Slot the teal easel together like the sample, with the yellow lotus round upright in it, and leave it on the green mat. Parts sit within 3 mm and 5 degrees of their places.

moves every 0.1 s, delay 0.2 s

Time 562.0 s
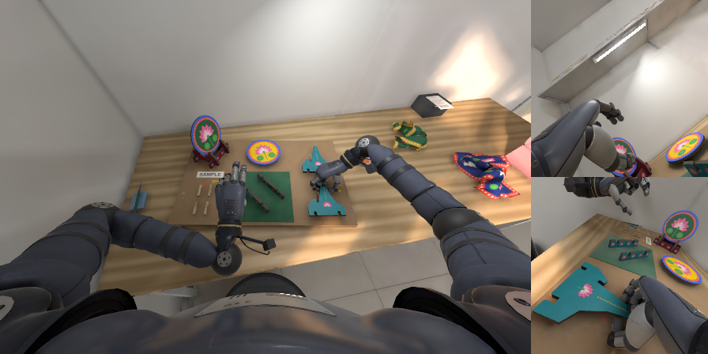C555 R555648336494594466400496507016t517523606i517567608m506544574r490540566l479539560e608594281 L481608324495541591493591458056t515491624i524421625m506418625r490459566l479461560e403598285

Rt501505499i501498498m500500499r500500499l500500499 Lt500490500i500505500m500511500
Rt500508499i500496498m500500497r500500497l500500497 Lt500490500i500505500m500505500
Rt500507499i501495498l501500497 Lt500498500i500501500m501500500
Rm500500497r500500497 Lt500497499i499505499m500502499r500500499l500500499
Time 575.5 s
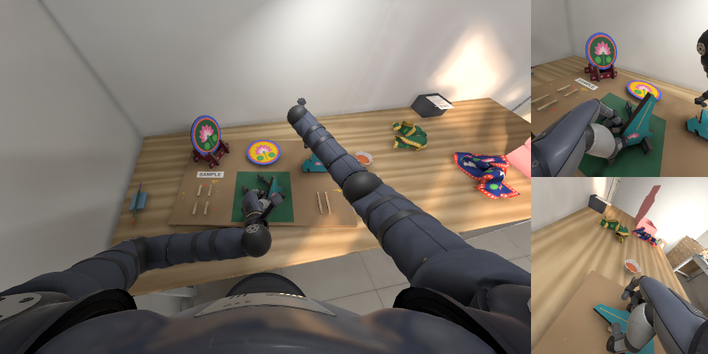C555 R555637384505599514600496495027t516517607i516576608m506544574r490540566l479539559e561593305 L501635322548570552573500432003t515462624i524445625m506444625r490457556l478458551e419617271

R500520503
R500519503
R501514502500501500500
R501510501
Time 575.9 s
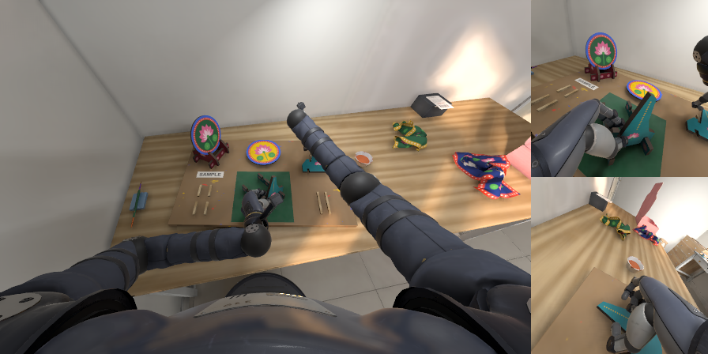C555 R555642384505599514600496494027t516517607i516576608m506544574r490540566l479539559e559593305 L501635322548570552573500432003t515463624i524445625m506444625r490457556l478458551e419617271

R500507501
R500505501
hold
hold
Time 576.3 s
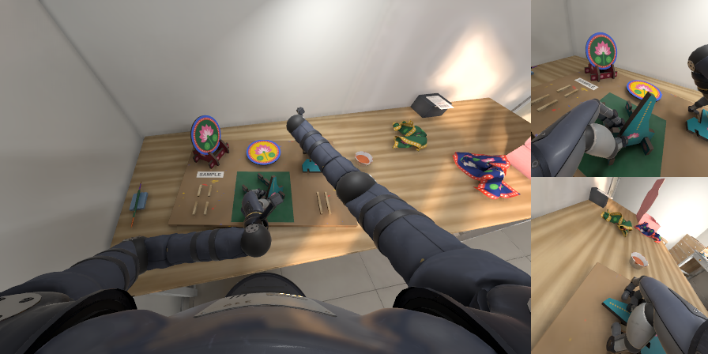C555 R556648385505599514600496494027t516517607i516576608m506544574r490540566l479539559e556593305 L501635322548570552573500432003t515463624i524445625m506444625r490457556l478458551e419617271

hold
Rt501505500i500496500 L500501500t503481493i497511496m500508496
Ri500495500 Lt501493498i499504499m500503499
Ri500495500 Lt500501500i500499500m500499500
Rt501502500i501495500 Lt500502500i500498500m499498500
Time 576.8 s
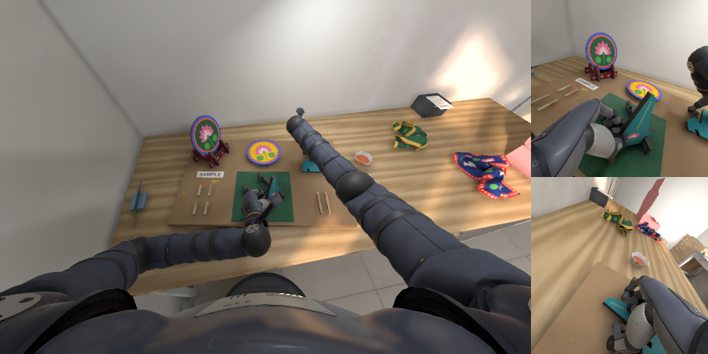C555 R556648385505599514600496494024t516520607i516574608m506544574r490540566l479539559e556593305 L501635322548570552573500432004t515463624i524444625m506444625r490457556l478458551e419617271

Ri501495500 Lt500503500i500497500m500497500
Rt500501500i501495500 Lt500504500i500496500m500496500
Rt500503499i500495500 Lt500507500i500493500m500493500r500502504l500501501
Rt500504499i500495500 Lm500495500l501502505
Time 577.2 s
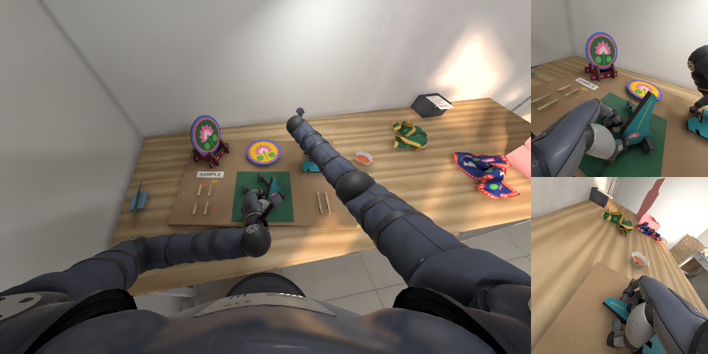C555 R556648385505599514600496494017t517523607i517567608m506544574r490540566l479539559e556593305 L501635322548571552573500432010t515466625i524442626m506441625r490457556l478458551e419617271

Rt501504500i500499500 Lt500503500r500502507l500501504
Rt500501500i500499499 Lr500500504l500501503
Rt500501499i501497498 Lr500500502l500500502
Rt500503498i501494497m500500497r500500497l500500498 Lr500500502
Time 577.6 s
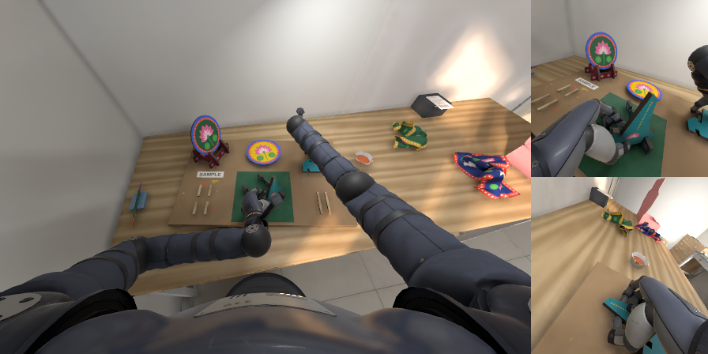C555 R556648385505599514600496494013t517526607i517565608m506544574r490540566l479539559e556593305 L501635322548571552573500432022t515472625i524435626m506435625r490459561l478460555e419617271

Rt500505498i501493497l501500497 Lm500499500r500500502l501500502
R500499500m500500497r500500497 Lr500500502
R500498499t500505499i501493498m500500497r500500497l501501497 L499498499r500500502l500500502
R500497499m500500497r500500497 L493490493
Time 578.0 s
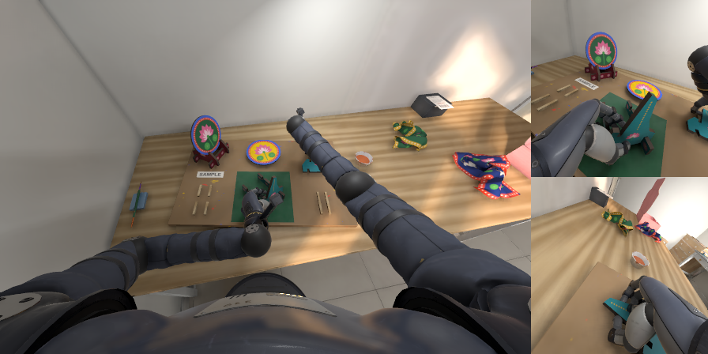C555 R556648385505599514600496494011t517527606i518563607m506544571r490540563l479539557e556593305 L501635322548571552573500432022t515472625i524435626m506435625r490459564l479460557e419617271

R500497500t500504498m500500497r500500497l500500498 L486481489r500501501e488495500
R500497500m500500497r500500497l500500498 L480469494498503499500l501501501e479488506
R500497500 L475459505495507498500e471480511
R500497500505500500500m500500497r500501497l500501498 L476455521491511497500e467470517
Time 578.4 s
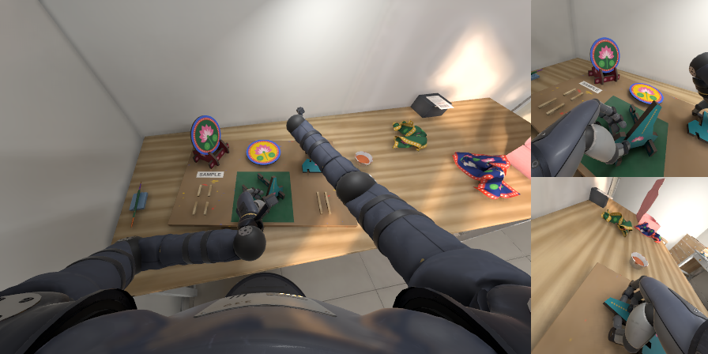C555 R556647385505599514600496494010t517528607i518564608m506544568r490540560l479540554e556593305 L497630319549571551573499431022t515472625i524435626m506434625r490460566l478460559e416617271

R500496499512500500500 L483457535489515496500e468463522
R500491497518500500500e527523481 L501467546486519495500e481465527
R501484494523500500500m500501498r499501499l500501499 L518479552484522493500e498471531
R501480491527500500500 L531491552484522493500
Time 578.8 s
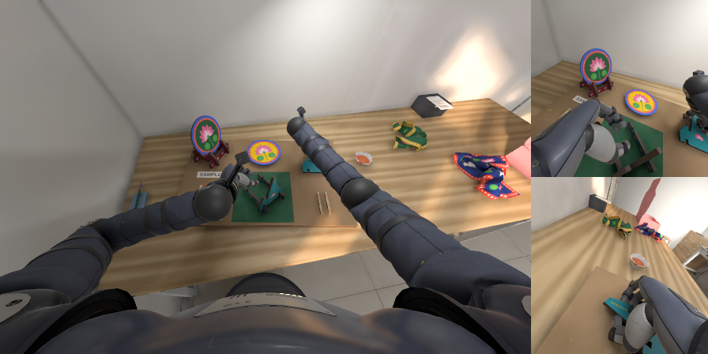C555 R556645385505596526600497493010t518528607i518564608m506544565r490541557l478541552e560596302 L489612329560574531559485420022t515472625i524435626m506434625r490460566l479461560e403605277

R500479488529500500500 L539502549486520493500
R500479486529500500500r500502499 L545513544488517494500
R500480484528500500500 L548521538489515495500
R500482481529500500500 L550527532490513496500
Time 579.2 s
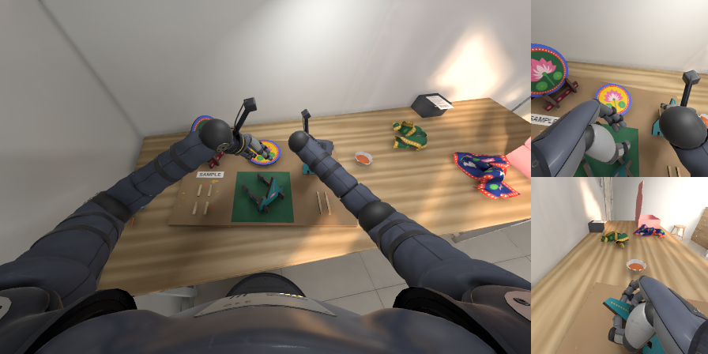C555 R556635382505578562600500493011t518528606i518564608m506545563r490542556l478541551e573607291 L503609350572569493529461412022t515472625i524435626m506434625r490460566l479461560e408595291

R500484481528500500500e513517469 L550531528492511497500
R500490487518500500500e505512479 L547532523494509498500
Re500505492 L543531519495508498500
L534526515496506499500
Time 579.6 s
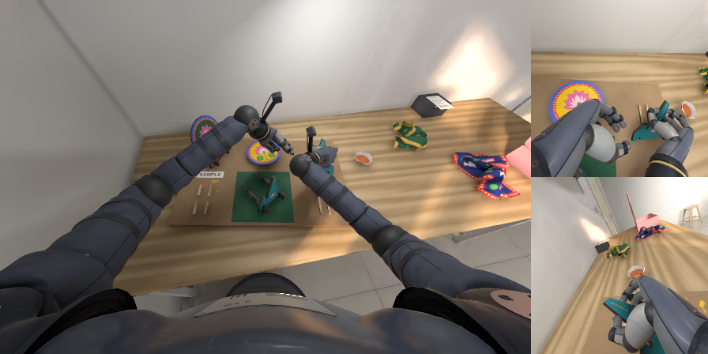C555 R556627375504548588600503494011t518528606i518564608m506545563r490543556l478542551e581614279 L524619363572562469509448415022t515472625i524435626m506434625r490460566l479461560e430593302

R500500501 L525520510497504500500e535488506
L514512504e518491504
hold
hold
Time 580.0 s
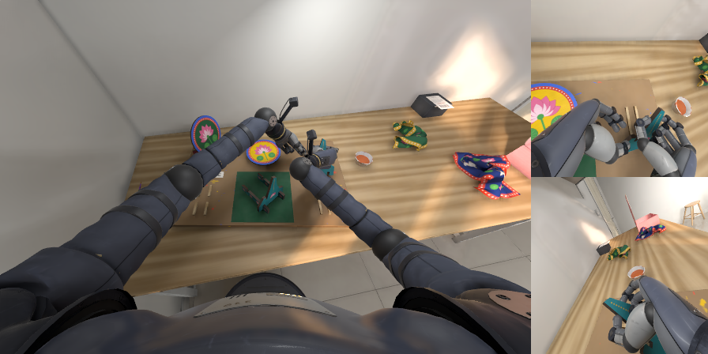C555 R556626375504546589600503493011t518528606i518564608m506545563r490543556l478542551e581615276 L537628369571558459500442418022t515472625i524435626m506434625r490460566l479461560e450588306

hold
hold
hold
L507505496499500500500e504498501
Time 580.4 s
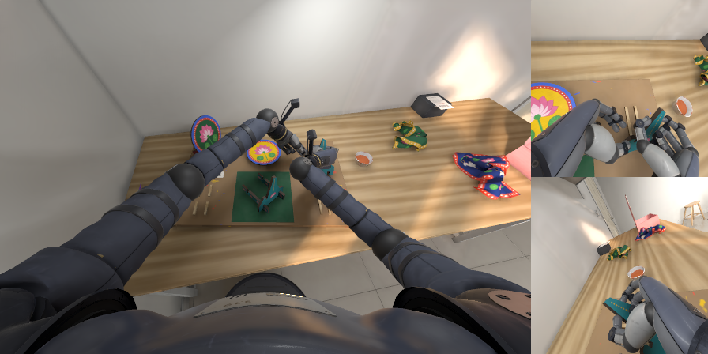C555 R556626375504546589600503493011t518528606i518564608m506545563r490543556l478542551e581616277 L538629369571558460501443418022t515472625i524435626m506434625r490460566l479461560e451588306

L514510493498499500500e507496501
L519513490498499500500e510496501
R500500500 L521516488e510496501
L518514489e509496501
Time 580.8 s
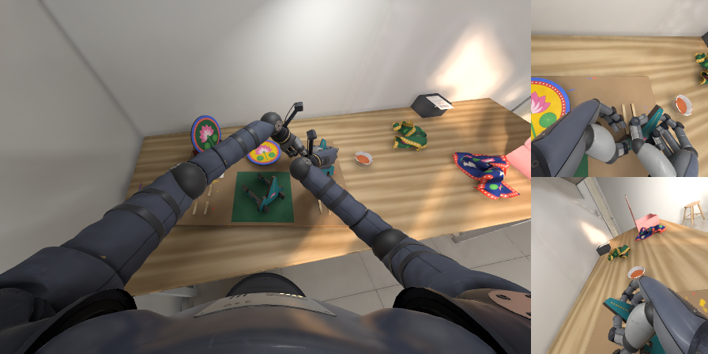C555 R556626375504546589600503493011t518528606i518564608m506545563r490543556l478542551e581616277 L542632367571558460501441419022t515472625i524435626m506434625r490460566l479461560e453587306

L512510493500500500500e507496501
L507505496e504497500
hold
hold
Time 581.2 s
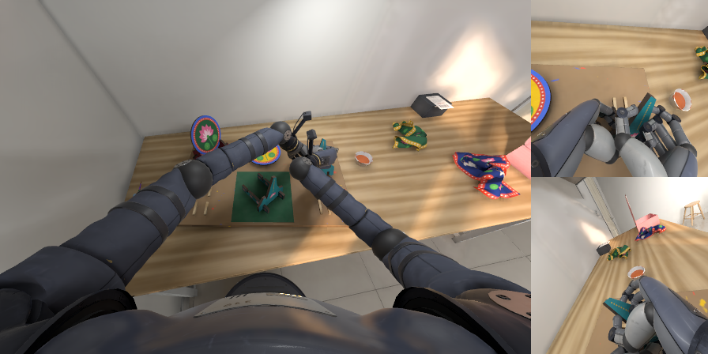C555 R556626375504546589600503493011t518528606i518564608m506545563r490543556l478542551e581615277 L549637363571557459501441419022t515472625i524435626m506434625r490460566l479461560e456585307

Lt500495500i500505500m500504500
Li500506500m500505500
Lt500495500i500506500
Lt500495500i500506500m500505500
Lt500495500i500506500m500505500
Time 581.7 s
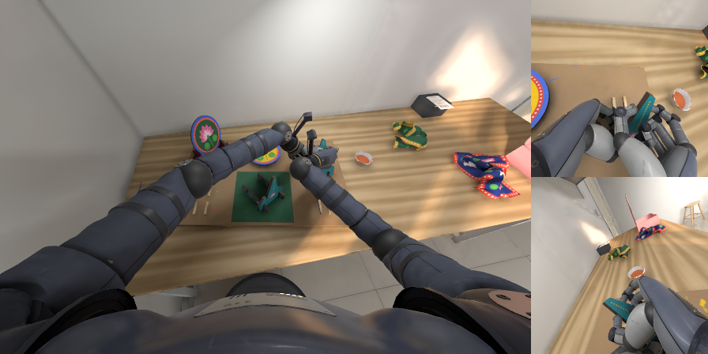C555 R556626375504546589600503494011t518528606i518564608m506545563r490543556l478542551e581616277 L549637363571557459501441419016t515468625i524439626m506437625r490460566l479461560e457585307

Lt500495500i500507500m500505500
Lt500500499i500502499m500505500
Lt500500499m500505500
Lt500494498i499506498m500501499
